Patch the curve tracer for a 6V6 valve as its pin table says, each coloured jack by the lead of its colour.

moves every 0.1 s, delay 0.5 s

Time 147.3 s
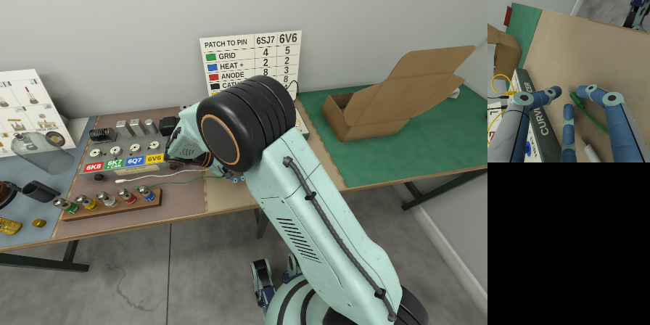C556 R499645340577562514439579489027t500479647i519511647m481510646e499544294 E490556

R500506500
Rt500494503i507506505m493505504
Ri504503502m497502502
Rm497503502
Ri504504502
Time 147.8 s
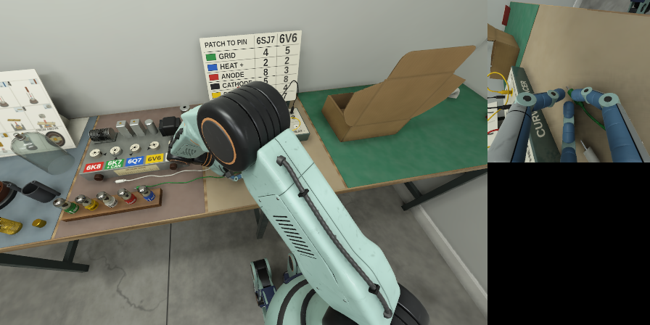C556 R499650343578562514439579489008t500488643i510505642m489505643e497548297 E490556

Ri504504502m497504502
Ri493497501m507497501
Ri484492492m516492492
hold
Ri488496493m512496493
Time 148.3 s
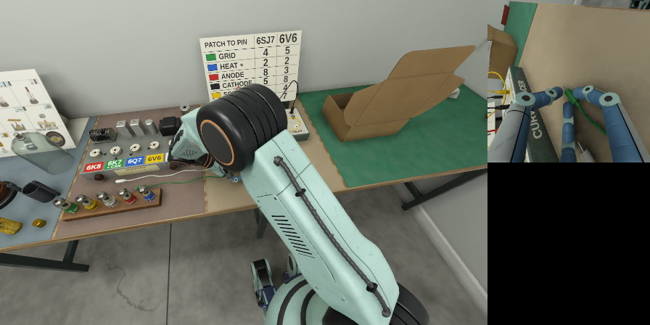C556 R499651343578562514439579489020t500481647i515508646m485508646e497549297 E490556

Ri489501495m511501495
hold
hold
hold
hold
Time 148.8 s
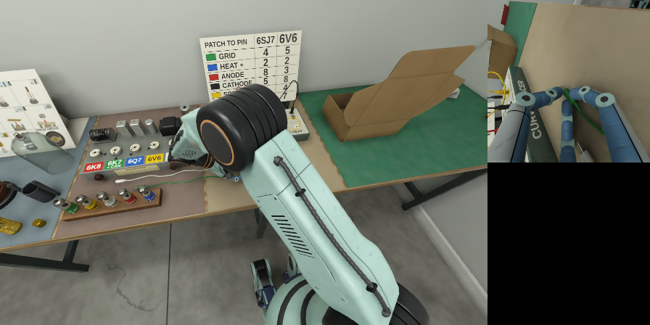C556 R499651343578562514439579489012t500481647i511502644m488502645e497549297 E490556

hold
R503482499500501502500
R509463496498503504500
R525456489495507508500
R542460482492511510500
R553468477490514512500
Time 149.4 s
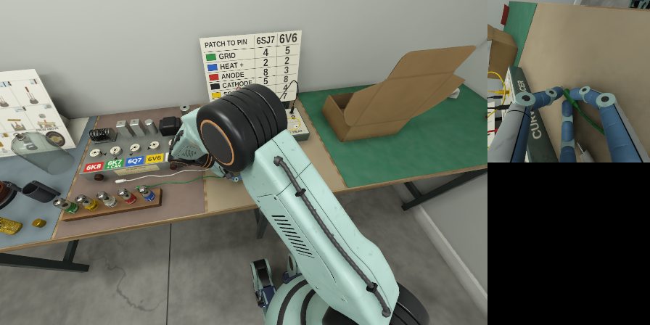C556 R499651343578562514439579489013t500481647i511504645m488504645e497549297 E490556

R557476475489517514500
R559478474490521516500
R559479474493523517500
R561479473497526519500
R561479473501528520500
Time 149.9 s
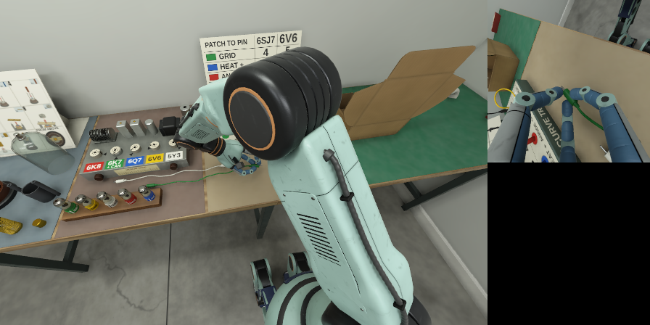C556 R512633337570572499428569491013t500481647i511504645m488504645e517528290 E490556

R557477475507529519500
R548477481511528518500
R512484504513516519500
R474492528513502520500
R454498540513495519500
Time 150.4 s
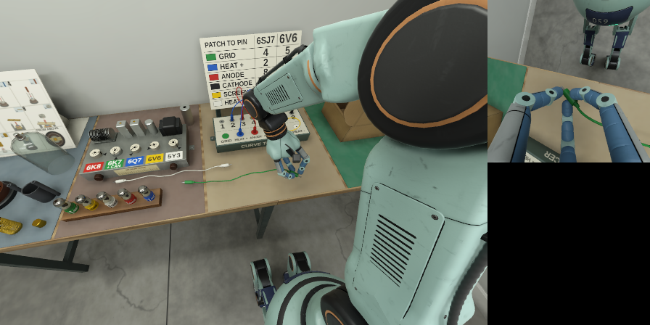C556 R544622321535588468411542519013t500481647i511504645m488504645e543511274 E490556

R449501541513493519500
R448502540513493519500
R447502540512493519500
R446502540512494518500
R446503540512494517500
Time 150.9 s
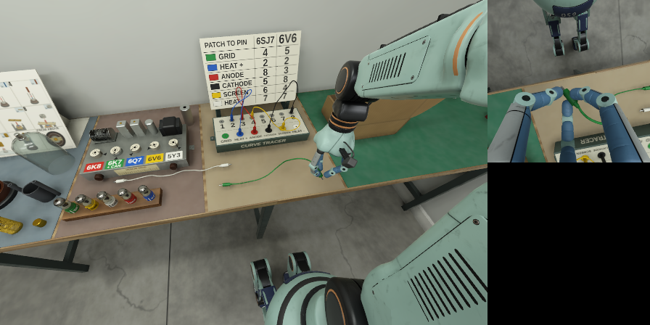C556 R549614324490598482413500549013t500481647i511504645m488504645e548507262 E490556

R447503540512495515500
R447503540512495514500
R446504540511495513500
R447507539510496511500
R452519536508497509500
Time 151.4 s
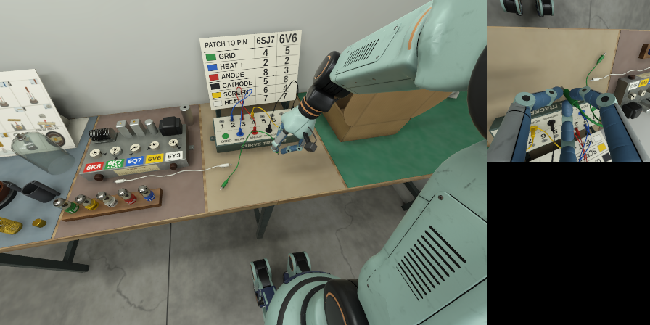C556 R520615346459591500414462534013t500481647i511504645m488504645e547511274 E490556

R459531530504498508500
R474538518
R489537508500501502500
R495524510
R496511516
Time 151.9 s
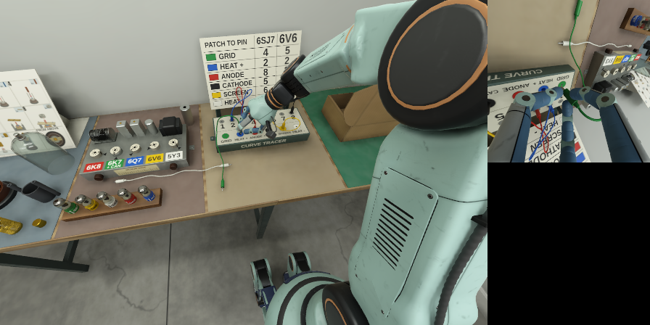C556 R491617367440579512423439517013t500481647i511504645m488504645e541521290 E490556

R497503512
R499501504
hold
hold
hold
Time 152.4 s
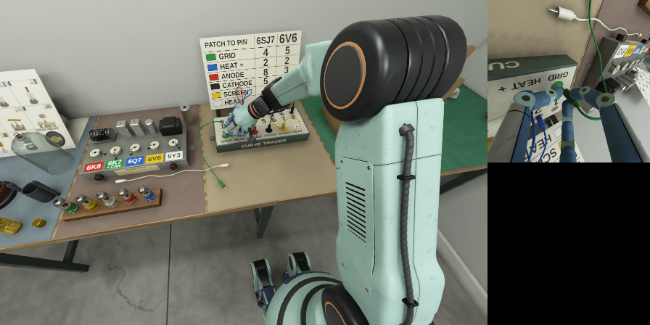C556 R482633377435575513427434515013t500481647i511504645m488504645e537532303 E490556

hold
R499502499500500501500
R499504498500501502500
R499504499
R500504500
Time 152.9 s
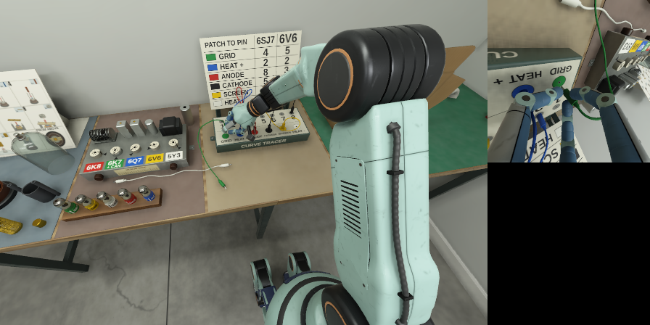C556 R481633379435575513427434515013t500481647i511504645m488504645e537532304 E490556

R500505500
R500506500
R500504500
hold
hold
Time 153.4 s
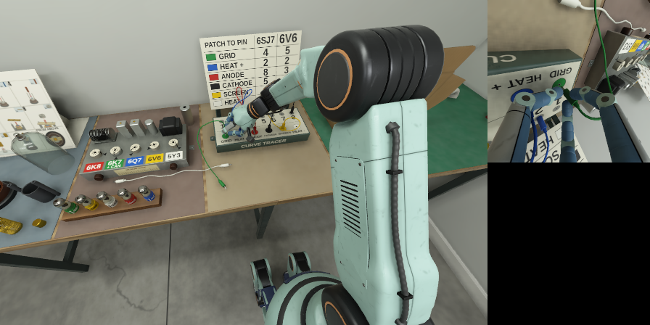C556 R481635379434574514428433516013t500481647i511504645m488504645e537533304 E490556

R499501500499501500500
R499502500498501500500
R500503500
R500505501
R500506500
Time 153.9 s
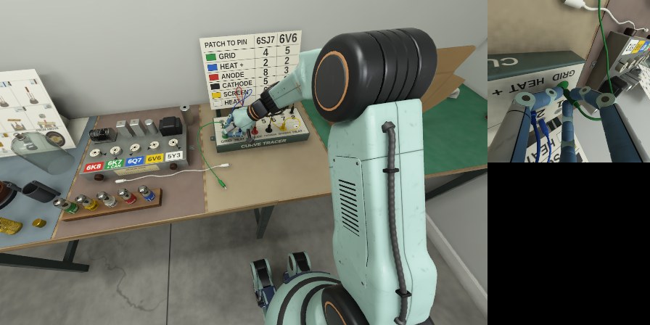C556 R481637379434574514428433516013t500481647i511504645m488504645e536534305 E490556

R500506500
R499505500499501499500
hold
R499503500500500500500
hold
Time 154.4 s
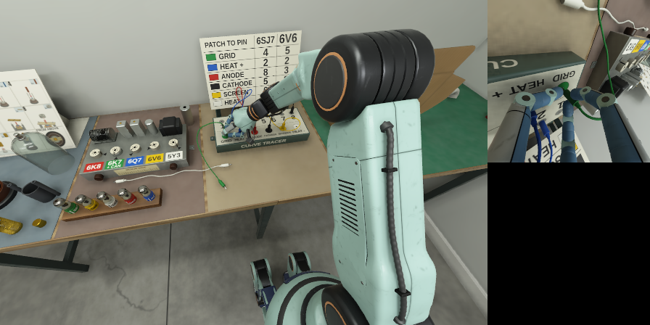C556 R481637379434574513428433518014t500481647i511506645m488506645e536534306 E490556

hold
R500502501i492498496m508498496
R501501501499500498500i497499499m503499499
R499500500498499493500t500499500i501501500m499501500
R497499500498499488500t500497500i502502500m497502500
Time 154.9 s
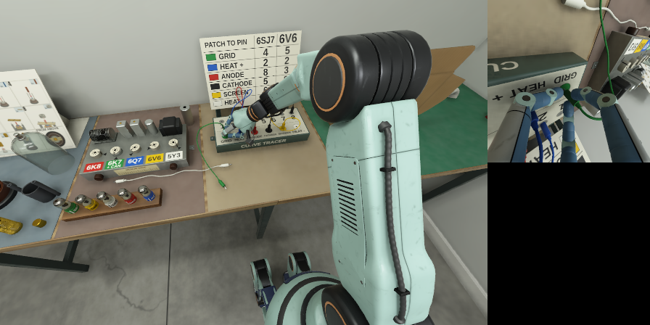C556 R481638379434574514428433518014t500482646i511506645m488506645e536535306 E490556

R496498501497499485500t500497500i503502500m497502500
R496497501497499484500
R496497501497499483500i503502500m498502500
R495497501497499482500i503502501m497502501
R495498500497499481500i503502501m497502501
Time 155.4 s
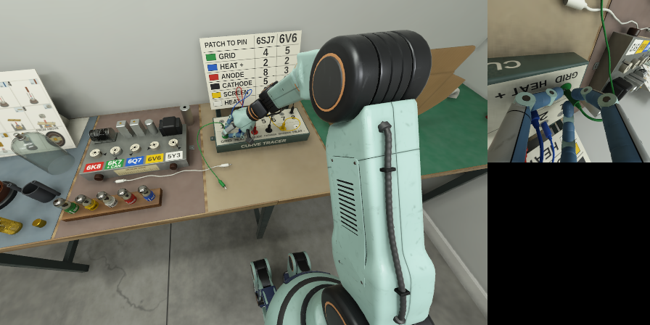C556 R481638379439579512424438519016t500481646i513507645m487507645e534534305 E490556

R496499500497499482500t500499500
R497499501499500489500i502501501
Rm499501500
R501499500500500499500i501501500
hold
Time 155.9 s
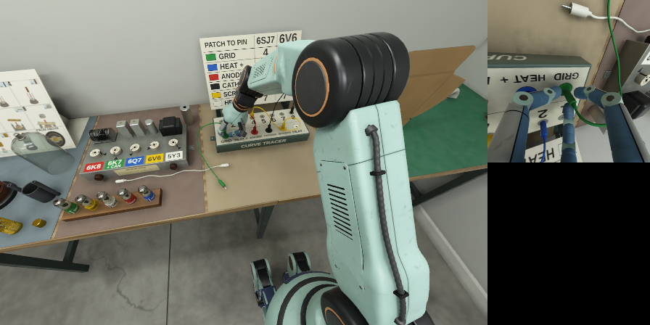C556 R479637379467594506408466520025t500478647i517509646m483510646e527536304 E490556

hold
Rt500505500i496498500m503498500
hold
R500499500t500505500m503498500
Rt500505500i496498500m504498500
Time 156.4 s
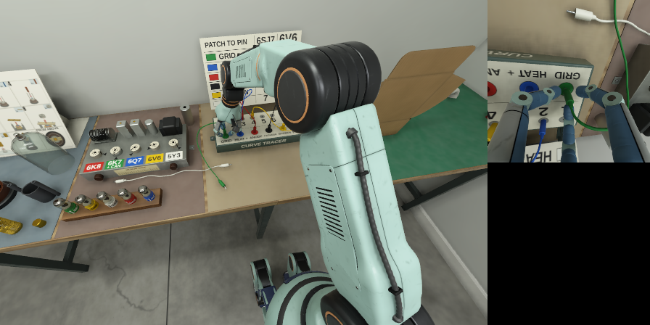C556 R479637379480598504404479520028t500477647i519511646m481511646e524538305 E490556

Rt500505500i496498500m504498500
Rt500505500i496498500m504498500
Rt500505500i496498500m504498500
Rt500501500i496497500m504498500
Rt500501499i499499499m501499499
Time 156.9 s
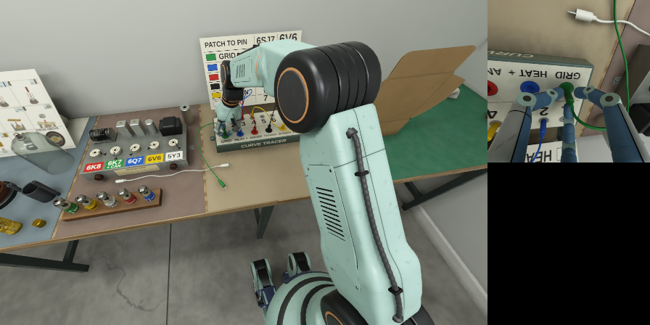C556 R479637379480598504404479520018t500484647i515509646m485509646e524538305 E490556

R500501500t500512493i486492491m514491491
R500504500t500523486i474485480m526485480
R500506500t500528481i467481471m533481471
R500509500i468482472m532481472
R500511500t500525483
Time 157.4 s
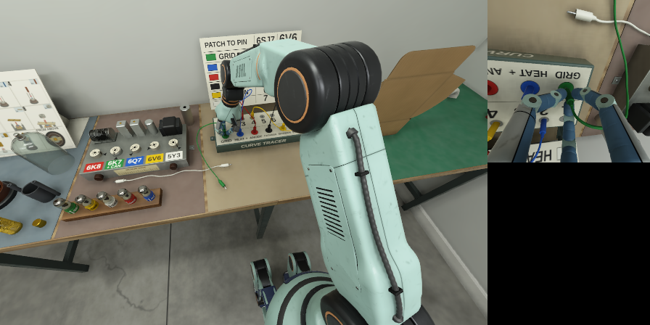C556 R479636379480598504404479520011t500487647i511507647m488507647e524538305 E490556

R500513500
R499515500
R499515500
R499511500
R499507500
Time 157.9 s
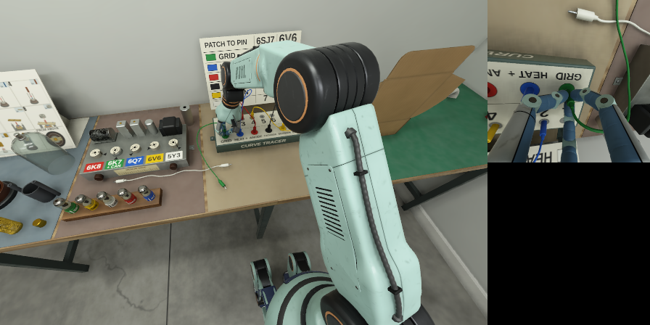C556 R479638379480598505404479520006t500491645i509506645m490507645e524538305 E490556

R499502500
R499499500
R499498500
R499498500
hold
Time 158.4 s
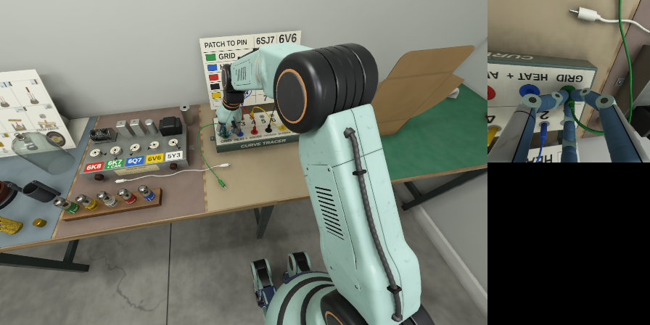C556 R479639379479598505404479520006t500491645i509506645m490507645e524538306 E490556

Rt500526482
hold
Rt500520487i475486481m525485481
Rt500507497i491495495m509495495
R499499500t500499500i501500500m499500500
Rt500497500i502502500m498502500
Rt500496499i504502499m496502499
R500498500t500492500i507504500m494504500
R501493500t500492501m495503501
R502479498t500495501i504503501
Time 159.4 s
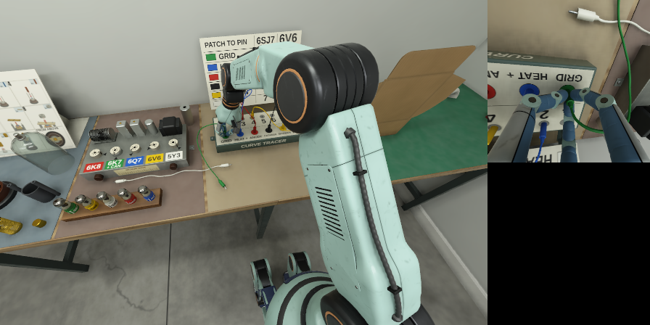C556 R479638379480598504404480520008t500489646i510506646m489507646e524538305 E490556

R503464496i502501501
R503450494
R504441493499501500500
R505439488498506499500
R506445480495511497500
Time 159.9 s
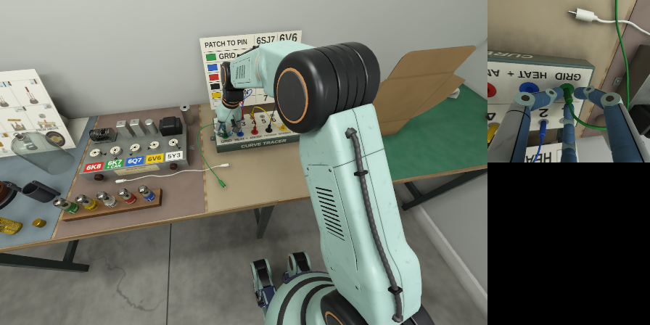C556 R479636379480598504404479520025t500479646i517510646m482510646e525536304 E490556

R508466465488513493500
R510492451481515488500
R510513446476516482500
R508525446474516478500
R504534450474515474500
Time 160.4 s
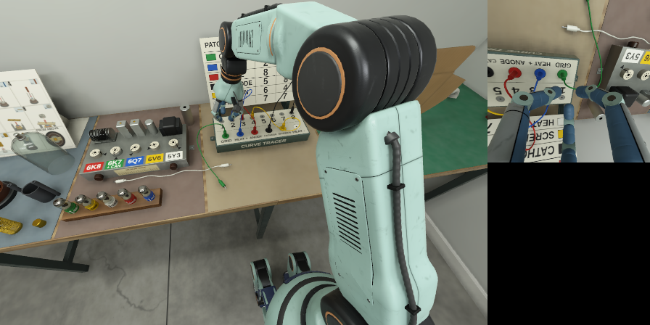C556 R482607374481598504405481526027t500479646i519511646m482511646e529525293 E490556

R499538454476512471500
R489545461479509469500
R479551470483507469500
R472555481489505472500
R471555489494503476500
